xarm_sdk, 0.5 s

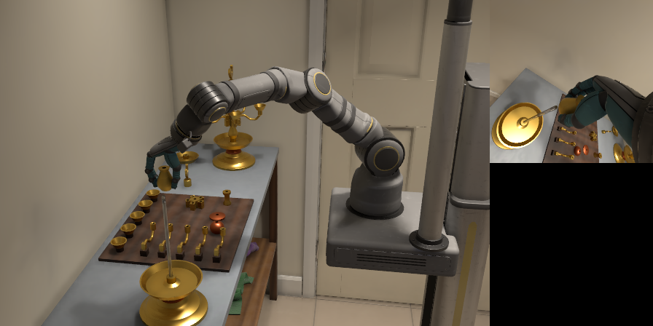R 517 324 331, 0 0 -100, 97 -26 0, 28, tips 11 18 104, 20 58 105, 5 59 105. Base. Camera 146 1336 857, 17 -89 -42, -98 -18 -2
arm.set_servo_cartesian([517.0, 324.4, 330.7, 179.9, -0.2, 75.0])
arm.set_gripper_position(291)
arm.move_thumb(11.3, 18.4, 104.2)
arm.move_index(19.8, 57.9, 105.0)
arm.move_middle(4.8, 59.3, 105.0)
base.move(0.0, 0.0, 0.0)

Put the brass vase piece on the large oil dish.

arm.set_servo_cartesian([519.4, 333.9, 325.9, 179.9, -0.7, 75.0])
arm.set_gripper_position(138)
arm.move_thumb(12.8, 34.5, 100.2)
arm.move_index(18.8, 50.1, 103.2)
arm.move_middle(4.6, 50.0, 102.1)
base.move(-0.2, 0.1, 0.0)
